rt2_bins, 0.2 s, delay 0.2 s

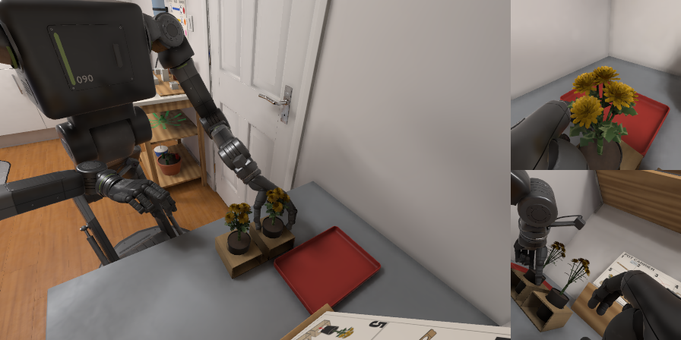R 345 -38 886, 73 23 -64, 61 19 77, 36, tips 15 21 124, 24 72 125, 6 72 125, -10 41 66, -21 39 60. L 549 154 848, 44 -40 -80, -73 -68 -6, 67, tips 15 -6 125, 24 -87 125, 6 -88 126, -10 -40 64, -21 -39 58. Base. Camera 775 -229 1339, -51 64 -58, 75 66 6

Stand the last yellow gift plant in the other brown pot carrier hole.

0 128 128 128 128 128 128 161 128 128 128 128 128 128 128 128 128 128 128 128 128 128 128 126 130 133 128 128 128 77 128 128 128 128 128 128 128 128 128 128 128 128 128 128 128 128 128 128
